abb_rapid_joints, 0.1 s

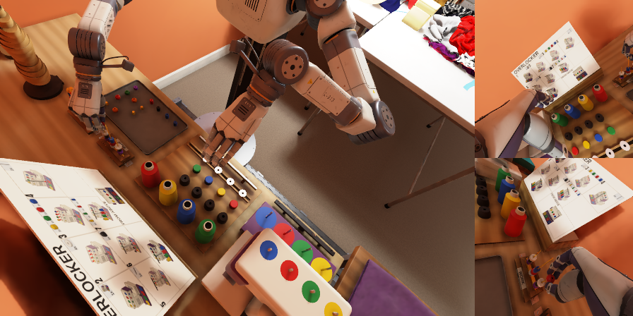R joints 53 27 -61 82 52 -57 7, 632 -69 881, 0 0 -100, 77 64 0, 12, tips 16 33 125, 24 60 126, 7 60 125, -10 42 59, -21 40 54. L joints 43 62 -30 126 55 -90 45, 500 290 1074, 0 0 -100, -100 0 0, 96, tips 15 12 123, 21 -106 124, 4 -106 125, -13 -107 122, -28 -104 102. Torso joints 745. Base. Camera 790 448 1550, -50 -19 -85, -65 73 22
T_ROB_R: MoveAbsJ [52.9,26.9,-61.2,81.8,52.4,-56.8,6.7], vmax, fine, tool0;
T_ROB_R: g_MoveTo 11.7;
T_ROB_R: Set_thumb [15.6,33.3,124.6];
T_ROB_R: Set_index [23.8,60.4,125.6];
T_ROB_R: Set_middle [6.7,59.6,125.2];
T_ROB_R: Set_ring [-9.6,42.1,59.2];
T_ROB_R: Set_little [-21.5,40.1,53.7];
T_ROB_L: MoveAbsJ [43.3,61.6,-29.6,125.8,54.6,-90.3,44.9], vmax, fine, tool0;
T_ROB_L: g_MoveTo 96.0;
T_ROB_L: Set_thumb [15.0,12.0,123.1];
T_ROB_L: Set_index [21.1,-105.7,124.2];
T_ROB_L: Set_middle [4.0,-106.2,125.3];
T_ROB_L: Set_ring [-12.6,-106.9,121.5];
T_ROB_L: Set_little [-28.2,-104.4,102.2];
Set_torso [745.2];
Set_base [0.0,0.0,0.0];

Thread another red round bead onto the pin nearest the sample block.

T_ROB_R: MoveAbsJ [51.4,26.2,-61.7,79.7,51.7,-54.6,5.7], vmax, fine, tool0;
T_ROB_R: g_MoveTo 0.0;
T_ROB_R: Set_thumb [16.6,38.6,123.4];
T_ROB_R: Set_index [22.9,55.3,123.8];
T_ROB_R: Set_middle [6.7,58.3,124.6];
T_ROB_R: Set_ring [-9.7,42.2,58.5];
T_ROB_R: Set_little [-21.2,40.0,53.8];
Set_base [0.0,0.1,0.0];
